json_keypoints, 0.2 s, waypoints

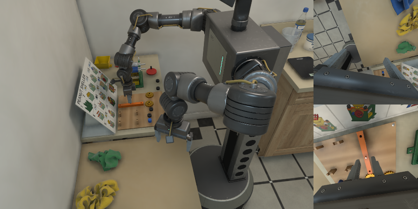R 558 -219 60, 0 0 -100, -7 -100 0, 32. L 401 340 313, 1 0 -100, 84 -54 0, 110. Base. Camera 508 874 1059, -7 -71 -70, -99 16 -6
{"right": {"points": [558.0, -219.3, 180.2, 559.8, -193.0, 60.2, 556.3, -245.1, 60.1]}, "left": {"points": [400.0, 340.0, 433.3, 455.4, 304.9, 313.6, 345.9, 374.9, 313.0]}, "base": [0.0, 0.0, 0.000]}

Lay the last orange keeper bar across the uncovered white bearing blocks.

{"right": {"points": [558.0, -219.3, 166.0, 559.9, -192.9, 46.1, 556.4, -245.0, 45.9]}, "left": {"points": [400.0, 339.9, 433.4, 455.3, 304.7, 313.7, 345.8, 374.7, 313.0]}}
